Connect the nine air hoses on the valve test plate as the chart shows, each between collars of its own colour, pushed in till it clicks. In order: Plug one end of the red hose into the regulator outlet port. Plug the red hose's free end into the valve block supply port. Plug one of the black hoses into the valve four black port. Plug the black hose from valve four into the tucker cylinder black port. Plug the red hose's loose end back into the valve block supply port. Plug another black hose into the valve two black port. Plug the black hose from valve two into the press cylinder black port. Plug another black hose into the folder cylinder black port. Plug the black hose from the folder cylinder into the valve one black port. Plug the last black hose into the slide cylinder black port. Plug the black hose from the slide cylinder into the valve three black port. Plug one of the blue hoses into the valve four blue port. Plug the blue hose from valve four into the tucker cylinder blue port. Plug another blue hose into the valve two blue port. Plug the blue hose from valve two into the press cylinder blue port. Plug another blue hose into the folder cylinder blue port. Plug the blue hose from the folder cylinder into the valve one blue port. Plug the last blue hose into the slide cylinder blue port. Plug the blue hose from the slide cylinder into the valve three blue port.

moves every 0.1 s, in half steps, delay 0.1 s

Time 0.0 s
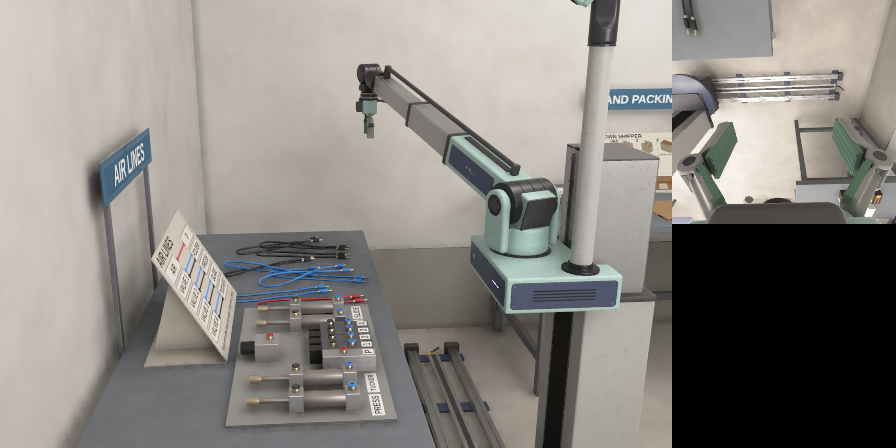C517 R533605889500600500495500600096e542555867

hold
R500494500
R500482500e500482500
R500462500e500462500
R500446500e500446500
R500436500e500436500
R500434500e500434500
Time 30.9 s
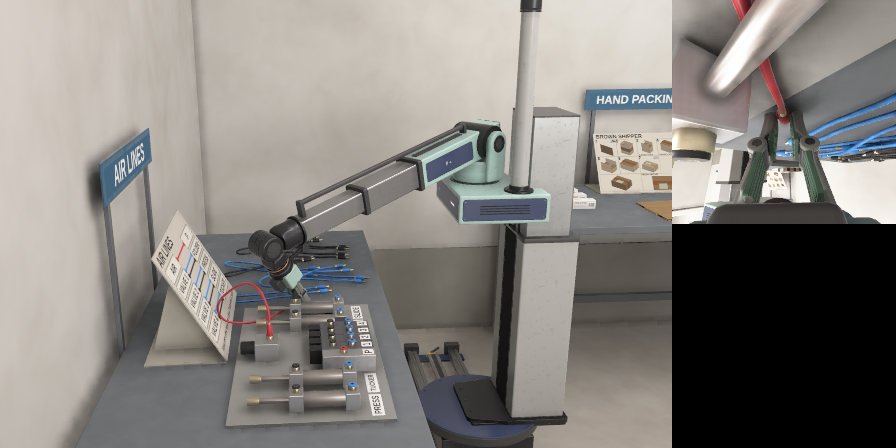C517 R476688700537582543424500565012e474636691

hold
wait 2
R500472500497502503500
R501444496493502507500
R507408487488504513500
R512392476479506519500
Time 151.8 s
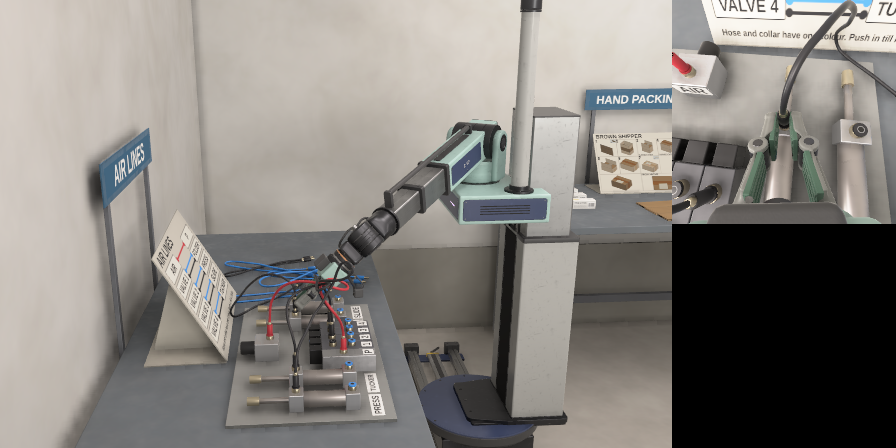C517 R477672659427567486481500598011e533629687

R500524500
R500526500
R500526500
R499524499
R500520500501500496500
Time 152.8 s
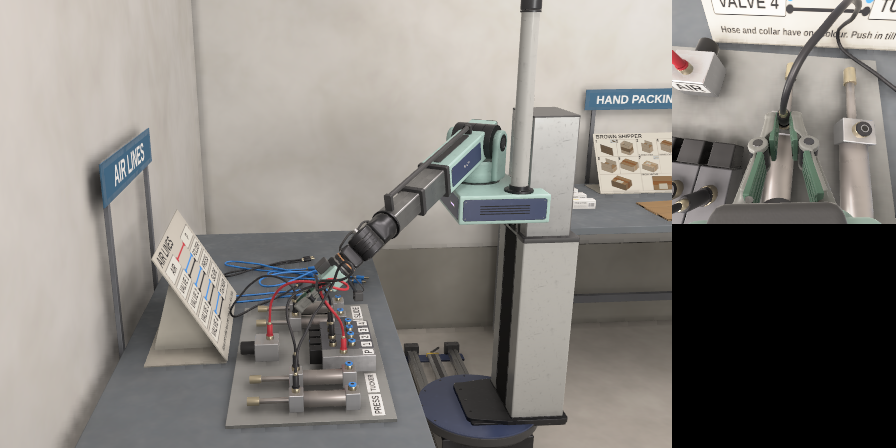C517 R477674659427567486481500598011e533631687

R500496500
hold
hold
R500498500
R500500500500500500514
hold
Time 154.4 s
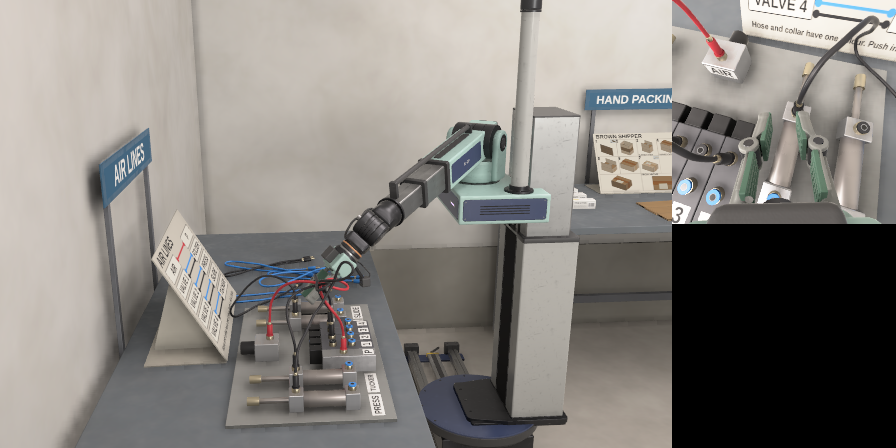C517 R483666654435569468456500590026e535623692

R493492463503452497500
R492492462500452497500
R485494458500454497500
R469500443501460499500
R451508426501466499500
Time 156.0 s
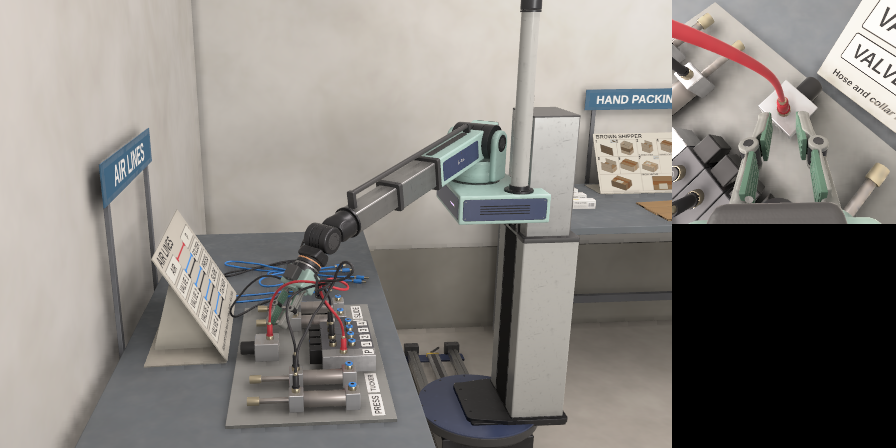C517 R465671626454571447424500565026e507626675

R484510482
hold
hold
hold
R500500500500500500474
hold
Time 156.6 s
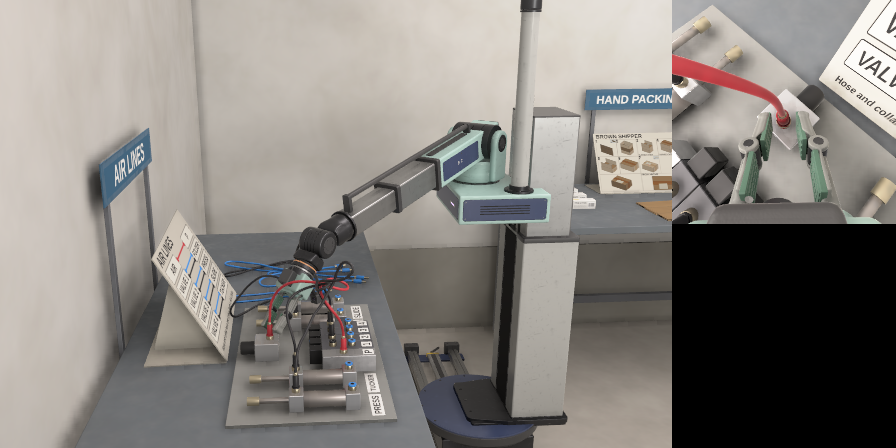C517 R463672624454571447424500566026e505628673

hold
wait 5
R500502500
R500504500
R500508500
R500512500
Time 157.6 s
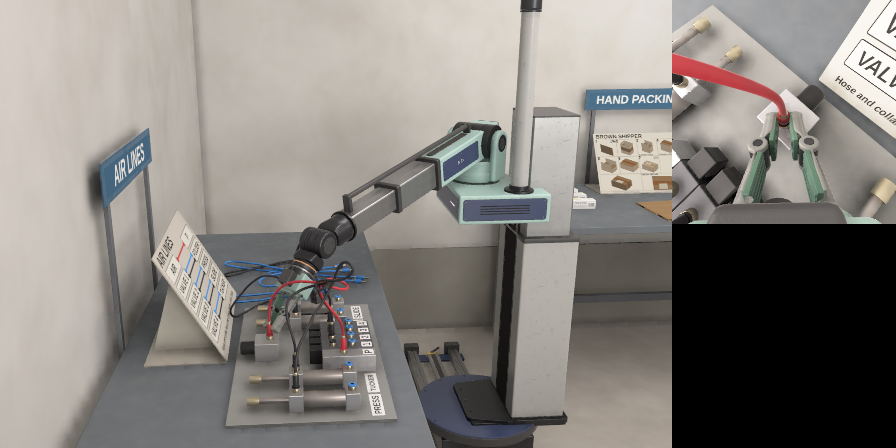C517 R463672624454571447424500565012e505628673

R500516500
R500520500
hold
hold
R499508499
R499500499
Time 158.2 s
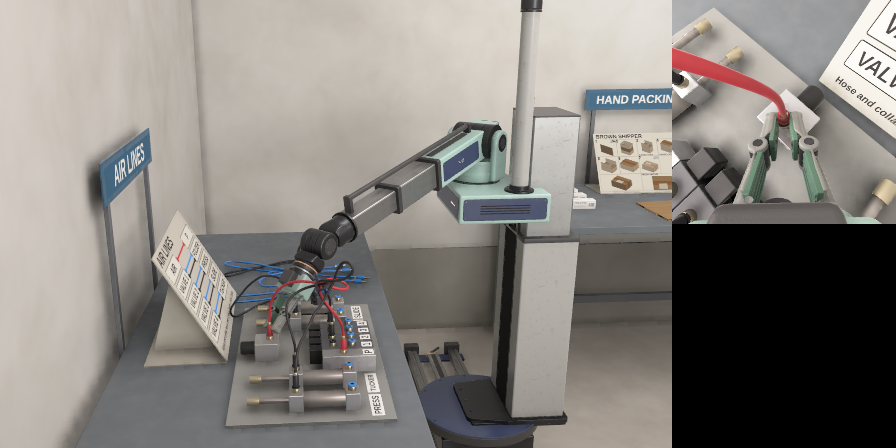C517 R463673624453569446424500565012e505629673

R500498500
hold
R500498500
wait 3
R499496501
R499494501
hold
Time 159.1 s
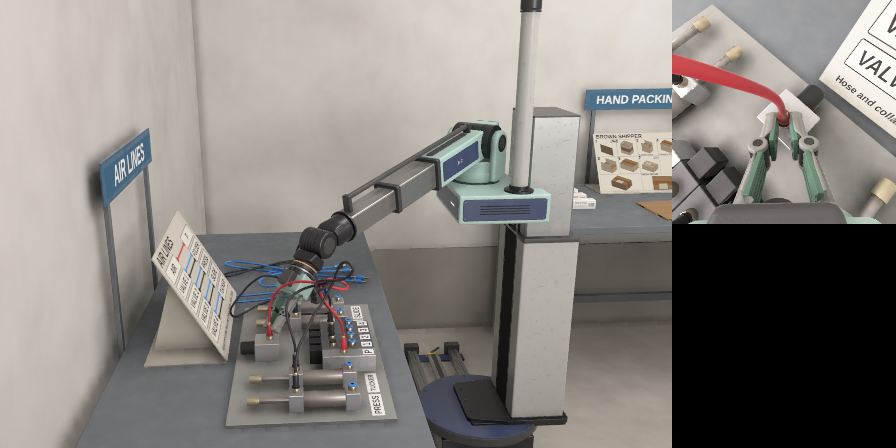C517 R463672624454571447424500565012e505627673

hold
R500498500
R500500500499500501514
R500500500499500501513
hold
hold
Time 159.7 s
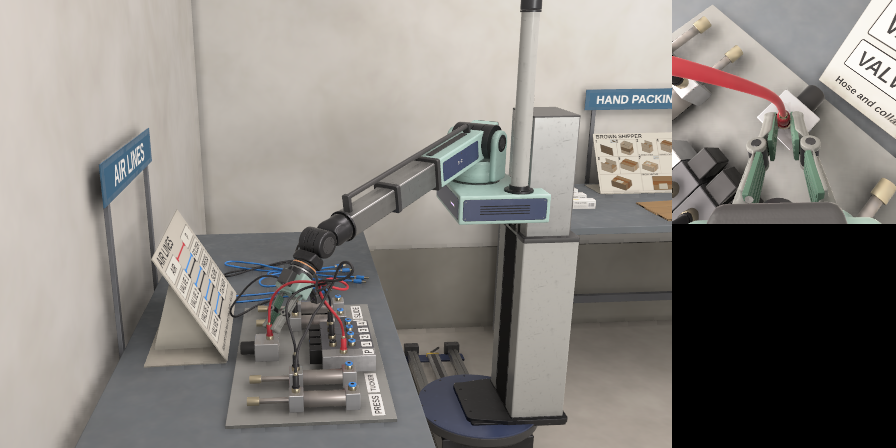C517 R462672624454571447424500565026e504627673

R503498503
R513484515
R526468530
R547460552
R564462572
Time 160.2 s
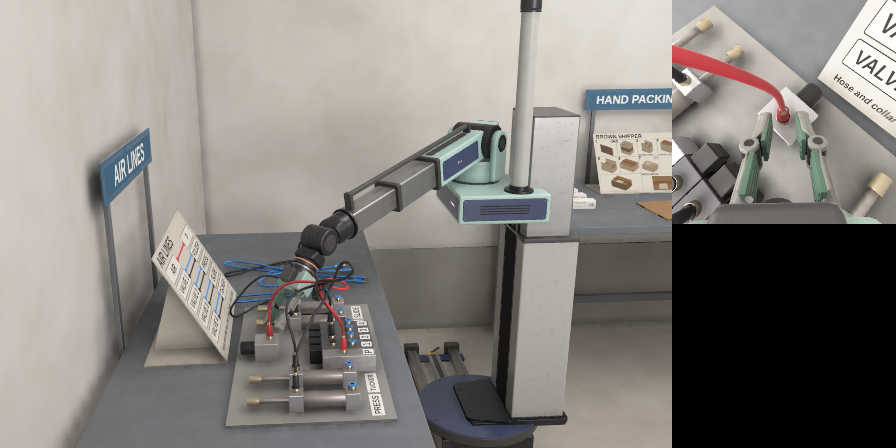C517 R465669627454571447424500565025e508624677

R576474585
R581482592
R581480592
R578474592
R574470600504498496500
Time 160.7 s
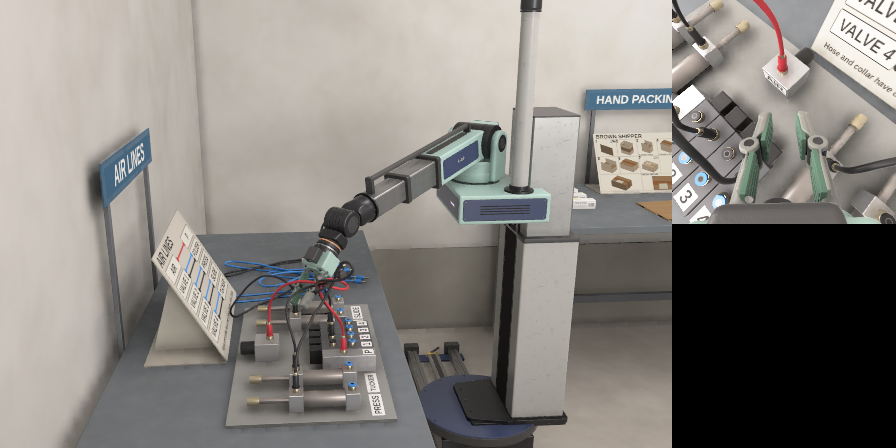C517 R481663645454571447424500565025e525619697

R565472608512496490500
R544478610522494482500
R520486604530492476500
R499496595535492472500
R484500587537490469500
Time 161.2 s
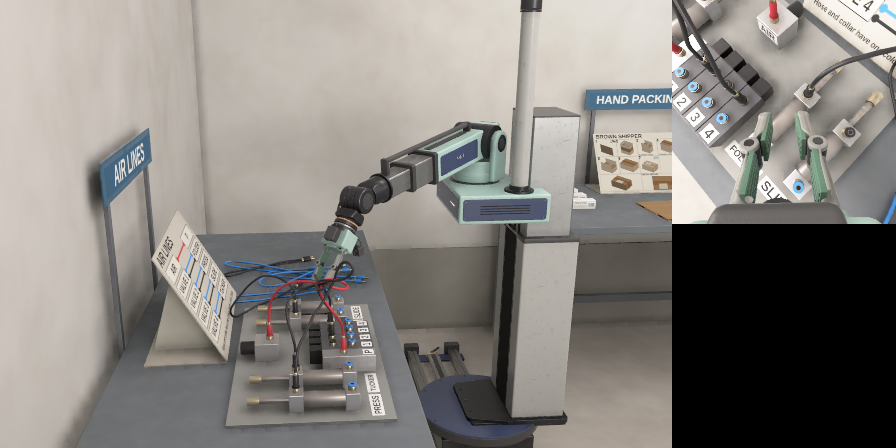C517 R492658668463581455422500563025e528609713

R477504580539490471500
R473506576539490471500
R470510573540490472500
R467514570540490472500
R465516569540490472500
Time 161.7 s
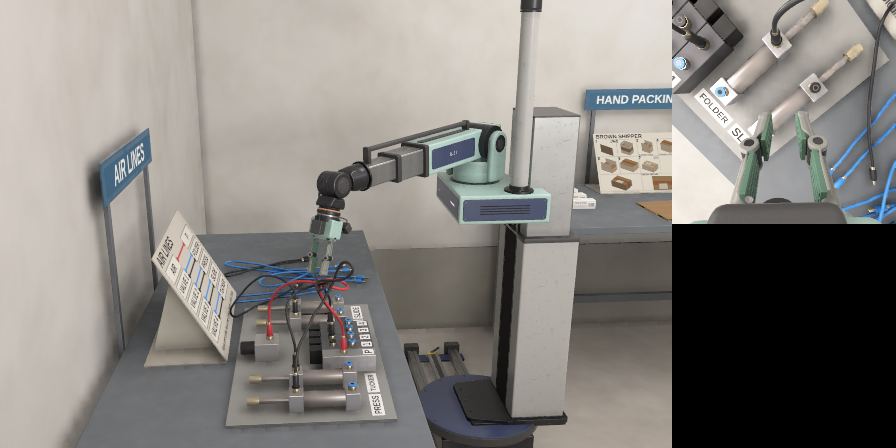C517 R487660685484596478418500557025e512603714

R464518568542490473500
R464520568542490473500
R464522568542490473500
R464526568543490475500
R465528569543490475500
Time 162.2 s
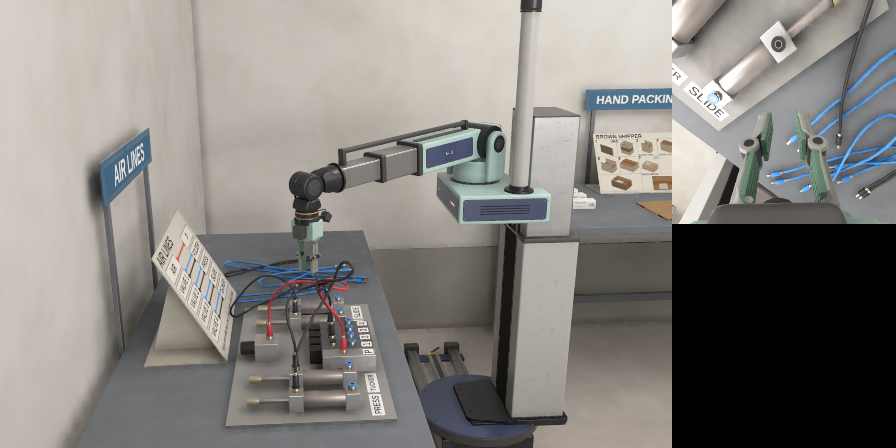C517 R480664699504600506414500550025e495606711

R465530569543492477500
R467530567543492477500
R468532569543490477500
R470534570542490479500
R472536567540492480500
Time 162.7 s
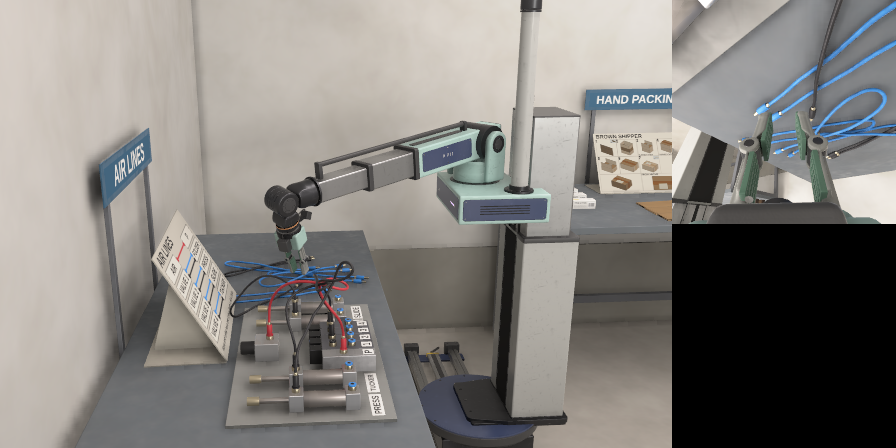C517 R472670714519591538410500544025e480617707

R478538561538494483500
R487540551529494486500
R496540540521496489500
R501528525
hold
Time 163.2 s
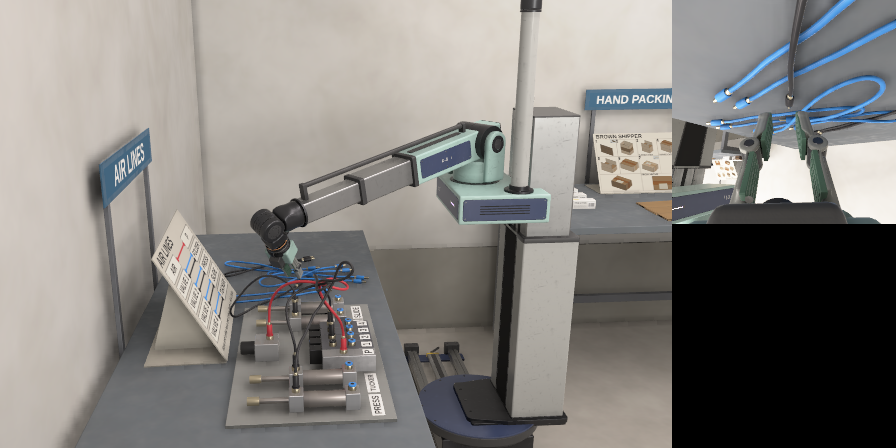C517 R469678726526577558409501541025e474630707

R500504503501500501500
hold
hold
R505506518503502500500
R511514538504504498500
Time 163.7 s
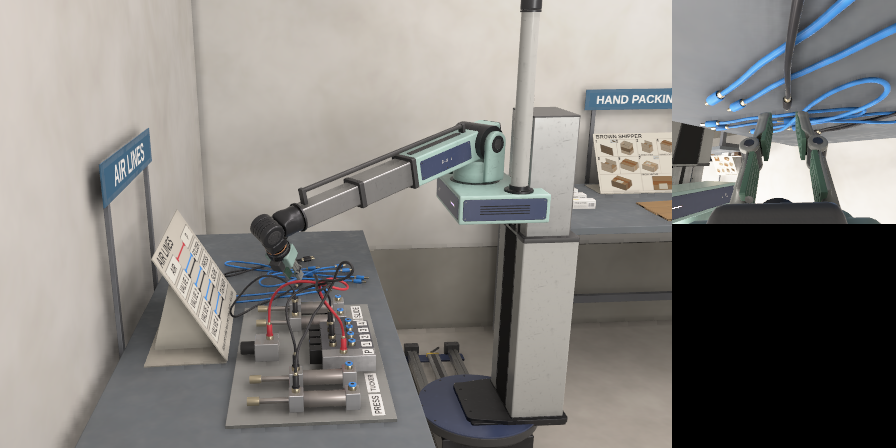C517 R469680727526577559409500541025e474631708

R517520555506506497500
R517520555504506498500
R511514538
R506506520501502499500
hold
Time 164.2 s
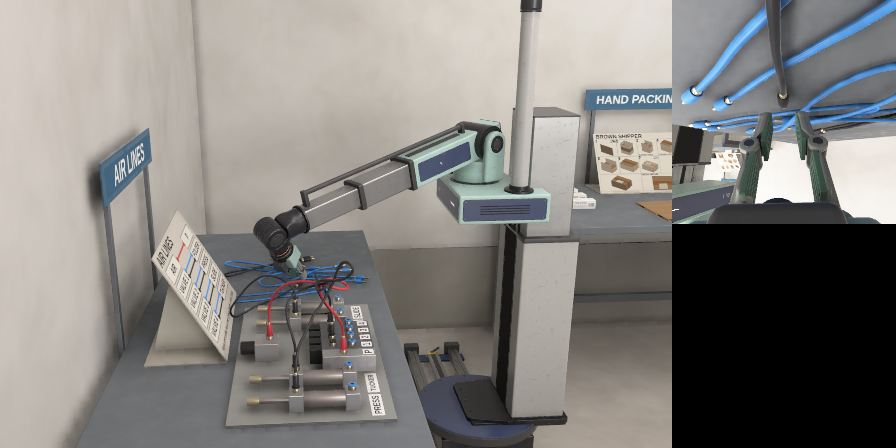C517 R472683736529575560410500544025e476635716

R500500500
hold
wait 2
R498500496
R497502492499500501500
R497514492
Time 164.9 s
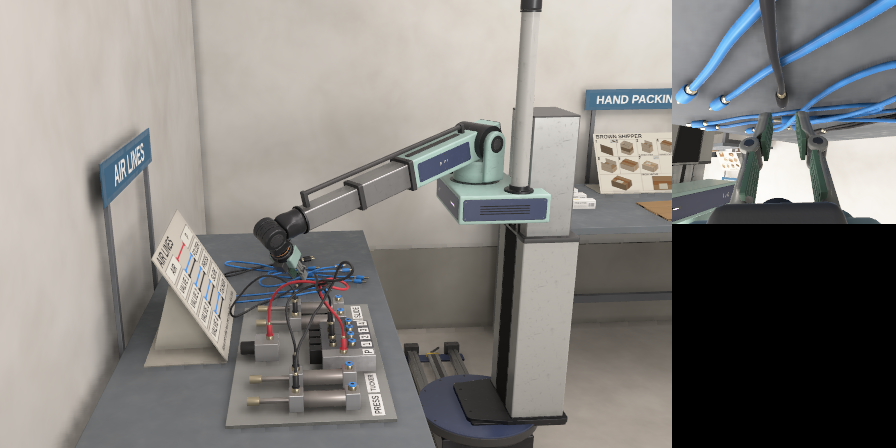C517 R472683736529574560410500544025e475635715

R498526496
R499530499
R499522499
hold
R500504500
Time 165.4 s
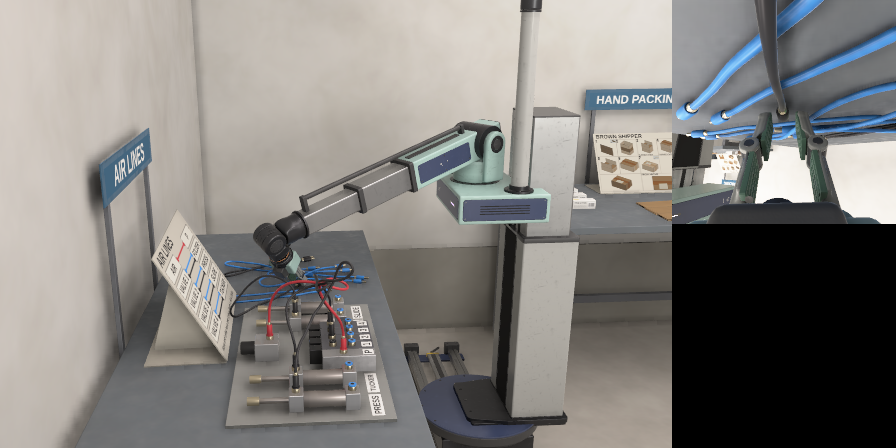C517 R471688735529575560410500544025e475639715

hold
R500500500500500500475
hold
R500500500
hold
hold
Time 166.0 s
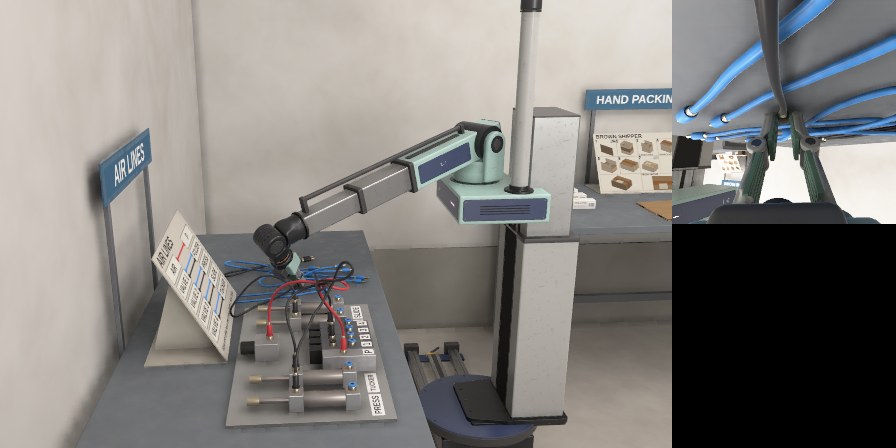C517 R471688735529575560410500544012e475639715

hold
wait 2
R501472499496500502500
R504444496490500505500
R511412483480502509500
R522402468472506515500
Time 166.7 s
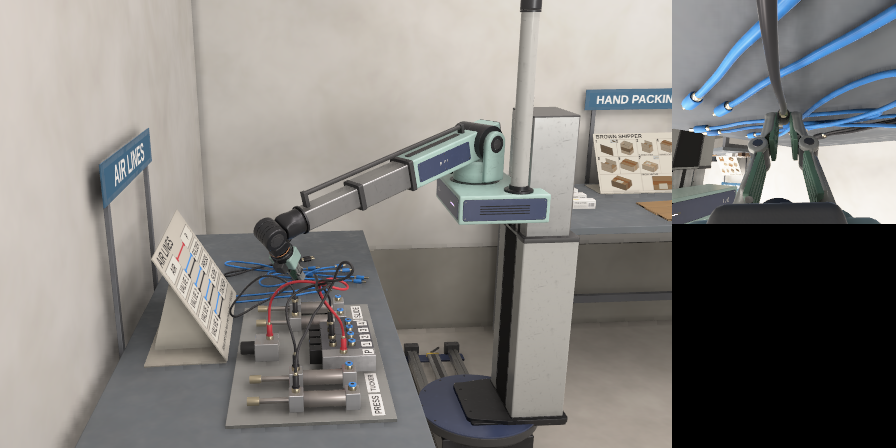C517 R472680734527578556410500544012e477631716

R534412449465510519500
R545430435461514521500
R551448422461518521500
R557458411462522522500
R562466402465524522500
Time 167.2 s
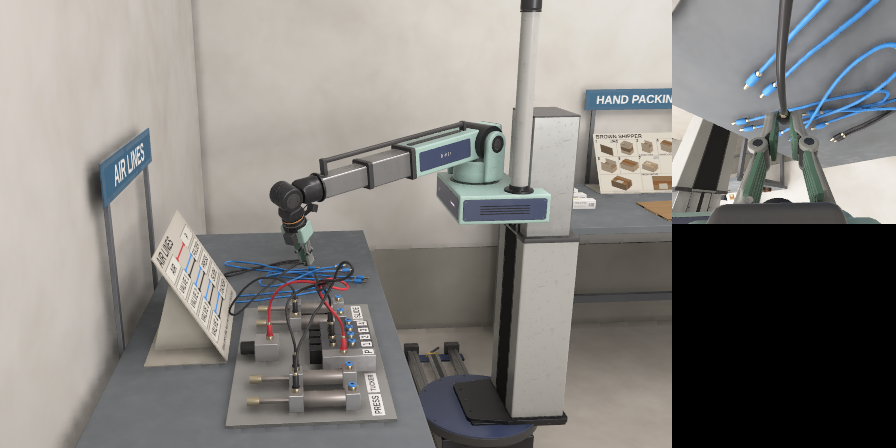C517 R481665720519593530415500553012e491610718

R565472396467526524500
R568478393468528525500
R568484393468528525500
R569488392470528526500
R569492392471528528500
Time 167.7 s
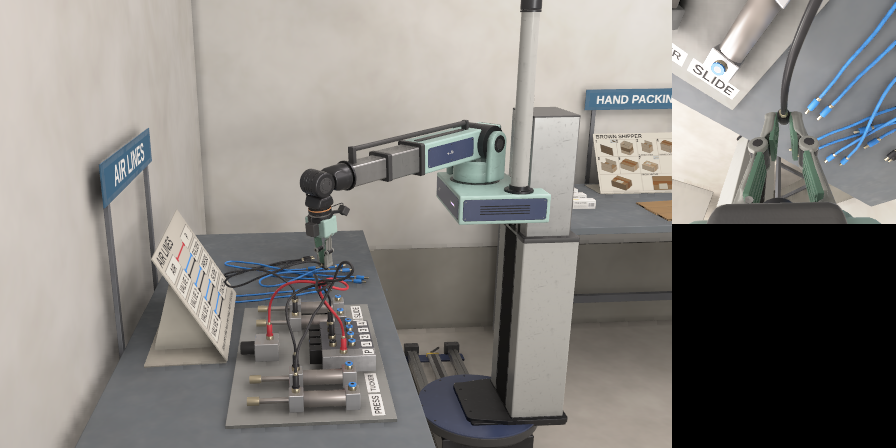C517 R495660698504600505428499569012e511603712

R568496393471528531500
R568498393471528531500
R565498393474528530500
R565496391475528532500
R563496389478528535500
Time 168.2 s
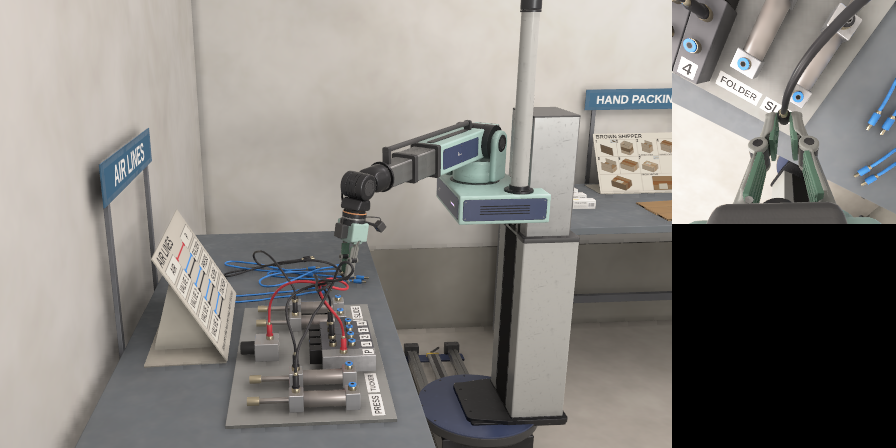C517 R510660675481597488444500583012e536603702

R563494389478528535500
R562496391481528535500
R560498392483528536500
R560502392484528537500
R559504394484528537500
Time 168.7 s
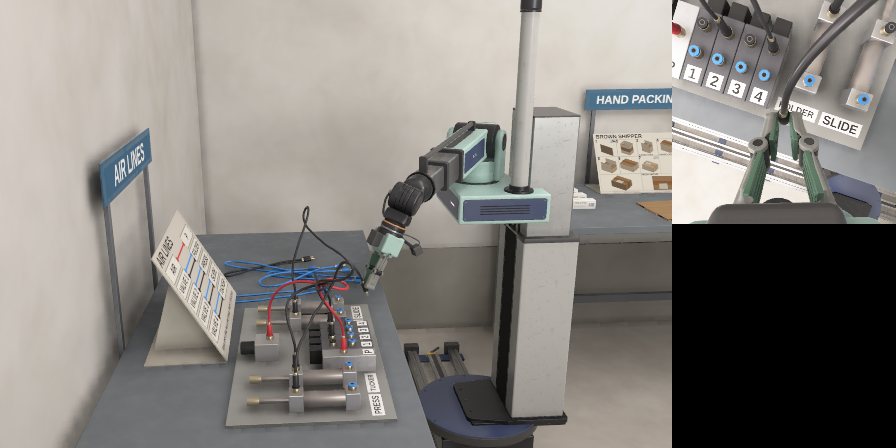C517 R523659652453587482463499593012e560608685

R551510391487528537500
R535514390488528536500
R499518387492528531500
R461520389494528527500
R422522402498524517500
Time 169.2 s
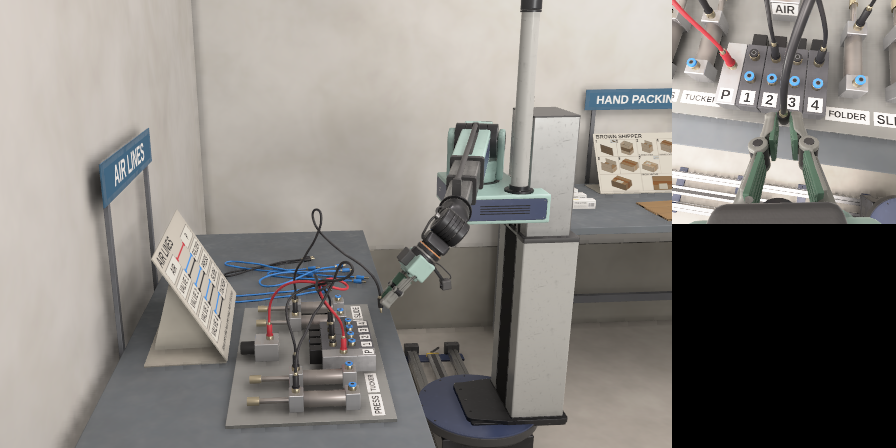C517 R528662628430571488483500599012e574618659

R400520417499518510500
R391518438500514503500
R393520456
R410522473500506500500
R432520485
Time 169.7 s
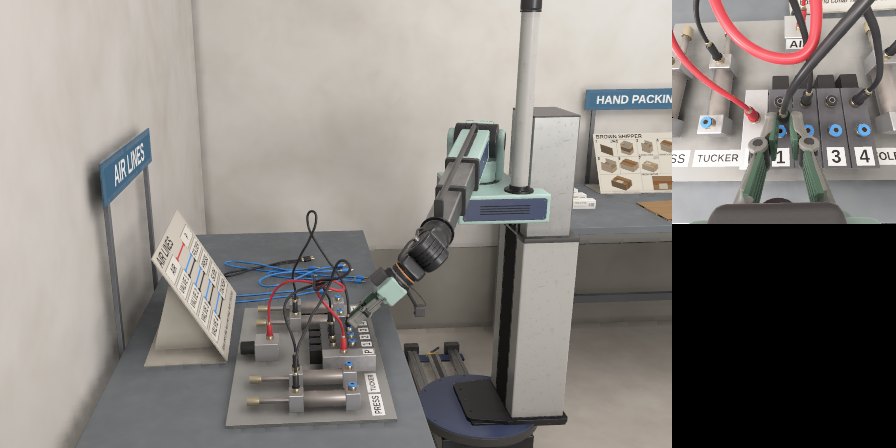C517 R505667614427568496494500600012e556624640

R460512493
R480506498
hold
hold
hold
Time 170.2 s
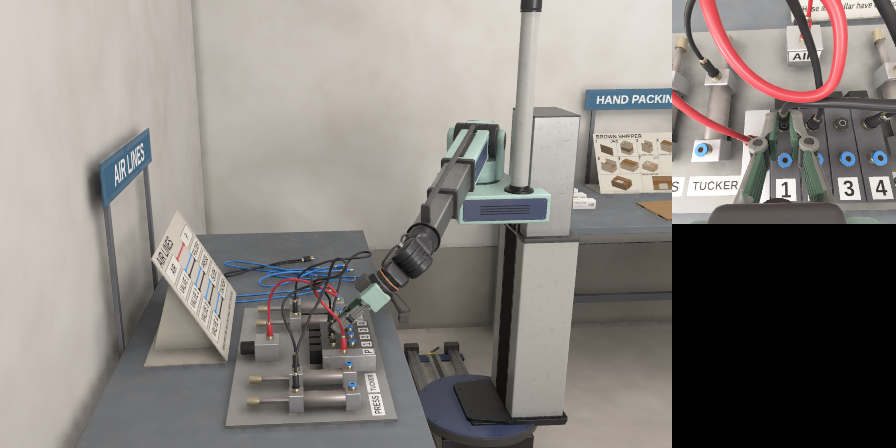C517 R501668614427568496494500600012e552626639

hold
hold
hold
hold
hold
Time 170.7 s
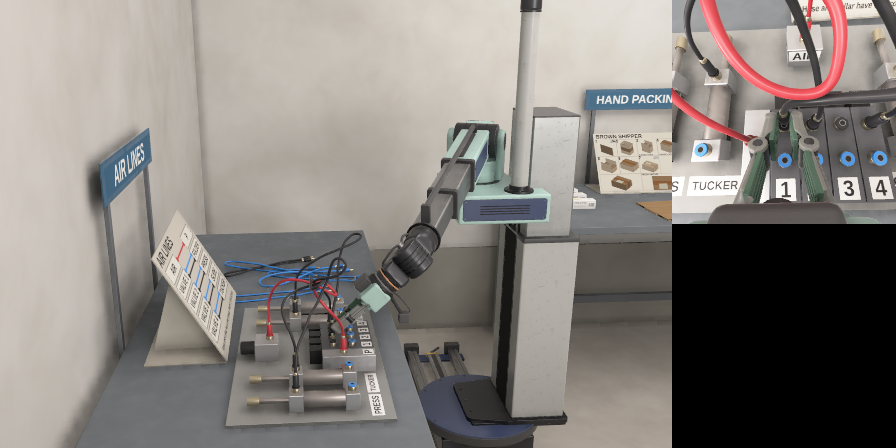C517 R501668614427568496494500600012e552626639

hold
hold
hold
hold
R500504500
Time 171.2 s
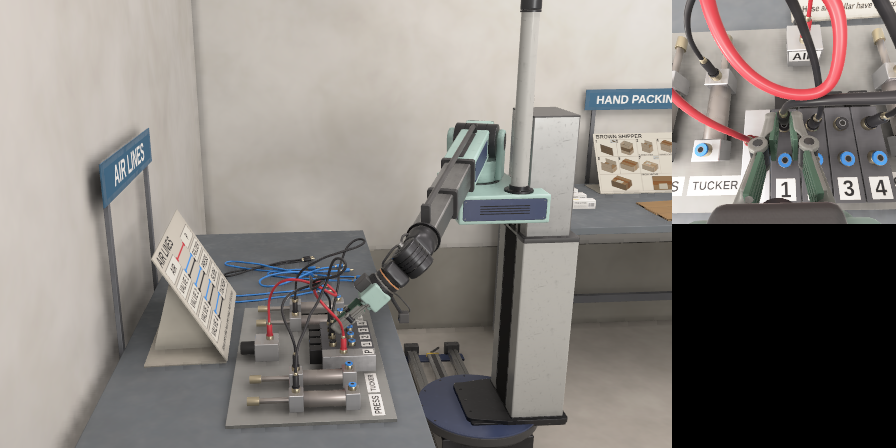C517 R501668614427568496494500600012e552626639

R500510500500500503500
R500514500
R500516500
R500514500
R500514500
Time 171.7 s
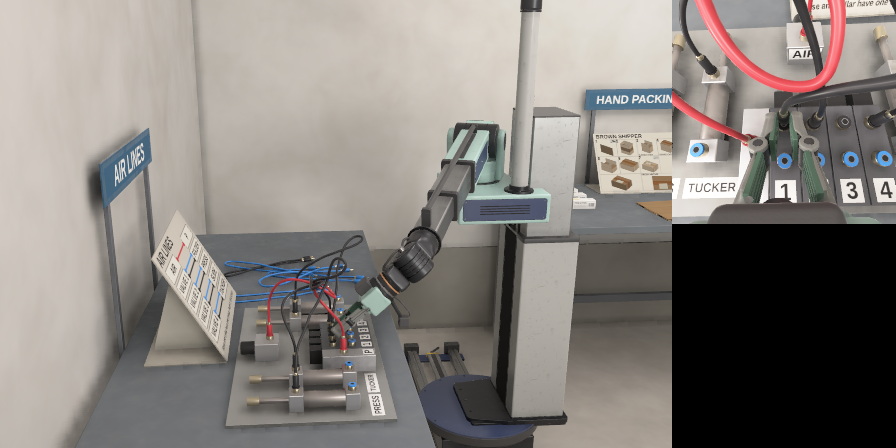C517 R501670614426567496494500600012e552628639

hold
hold
hold
hold
hold
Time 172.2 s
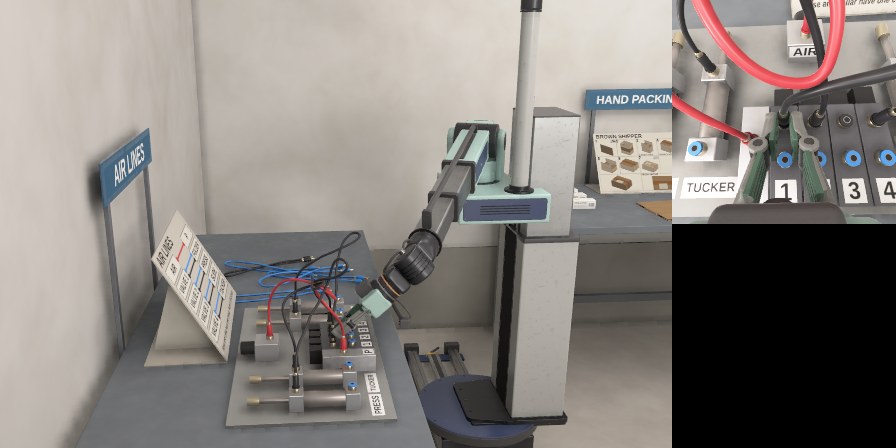C517 R501671614426567496494500600012e552629639

hold
R497512500
R500520500
R500526500
R500526500
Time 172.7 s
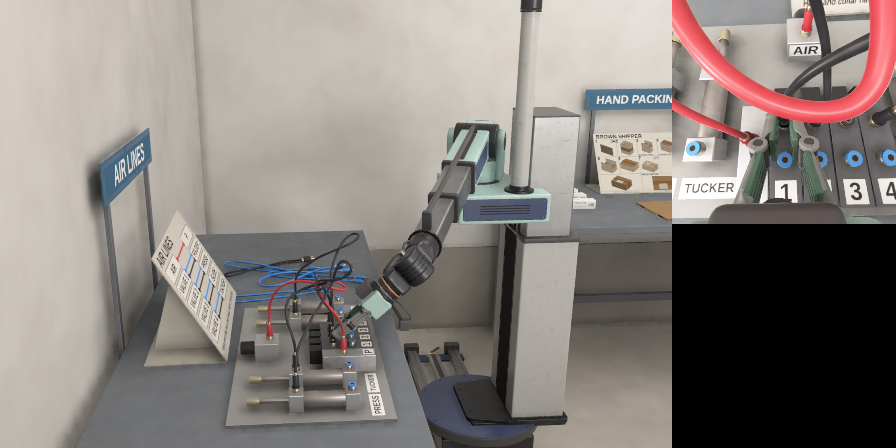C517 R501672614425566496494500600012e553630639

R499528501
R497528500
hold
R500518500
R500508500
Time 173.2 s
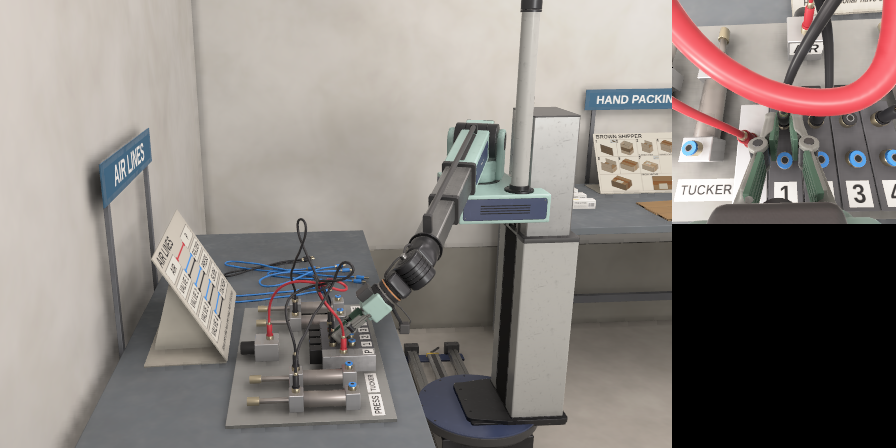C517 R501674614424565495494500600012e553632639

R500498500
R500494500
hold
hold
hold
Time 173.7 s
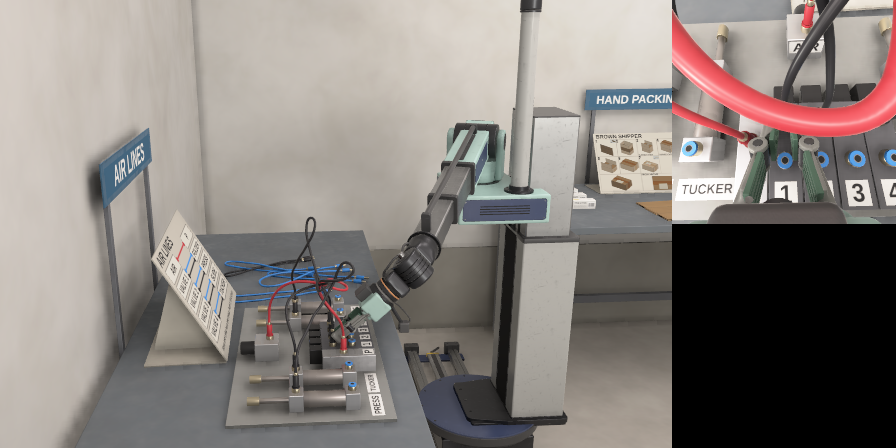C517 R501674613426567496494500600012e552631639

hold
R500498500
R500500500499500501514
R500500500499500501513
hold
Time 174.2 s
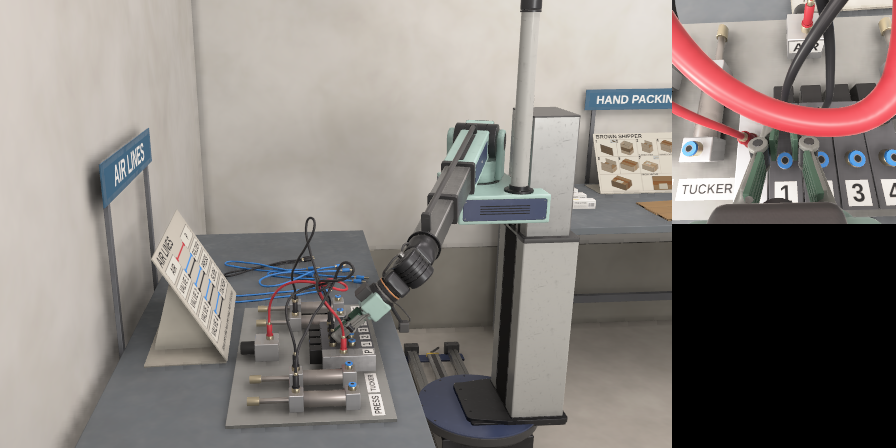C517 R501673613426567496494500600021e552631639

hold
R504500501
R520484511
R539468523501498499500
R551456554500496497500
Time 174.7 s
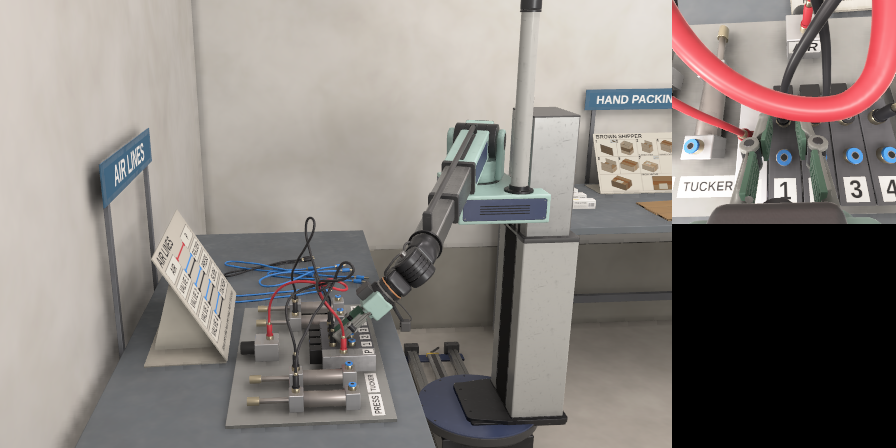C517 R504671615426567496494500600025e555629641

R555452585500494497500
R546456612500492494500
R536464625501492493500
R521470630502490489500
R511470631502490486500
